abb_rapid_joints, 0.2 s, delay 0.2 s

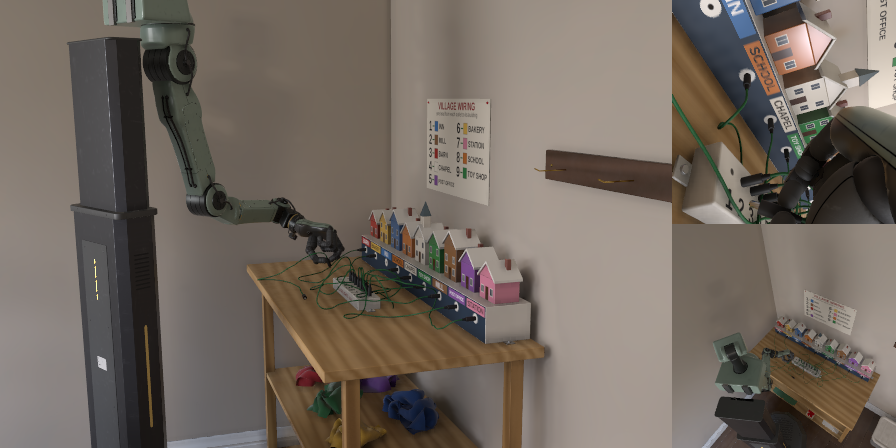R joints -10 12 72 -65 -88 57, 548 -133 91, -30 -58 -76, 63 -72 30, 0, tips 23 41 128, 25 65 130, 8 54 75, -13 52 67. Torso joints 794. Base. Camera -1096 -1793 613, 70 69 -17, 70 -71 -2
MoveAbsJ [-10.2,11.5,71.7,-64.9,-88.2,57.3], vmax, fine, tool0;
g_MoveTo 0.0;
Set_thumb [22.7,41.3,128.1];
Set_index [24.8,65.5,130.5];
Set_middle [8.5,53.9,75.1];
Set_ring [-13.5,51.8,67.1];
Set_torso [793.6];
Set_base [0.0,0.0,0.0];

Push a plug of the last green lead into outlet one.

MoveAbsJ [-10.4,16.0,62.3,-71.7,-79.6,36.0], vmax, fine, tool0;
Set_thumb [24.6,58.4,118.9];
Set_index [28.8,47.6,118.3];
Set_middle [8.4,54.6,74.9];
Set_ring [-13.4,51.0,67.7];
